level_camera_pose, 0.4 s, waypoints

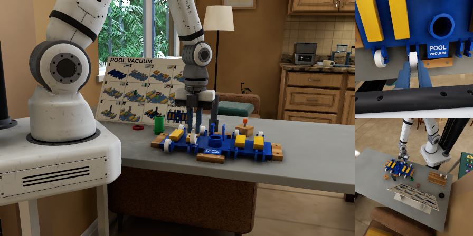R 55 264 917, 0 100 1, 97 0 -25, 13. Base. Camera 1169, 1 24 97, 100 -2 0
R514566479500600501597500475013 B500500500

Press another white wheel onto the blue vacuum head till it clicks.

R514567479500600500597500475000
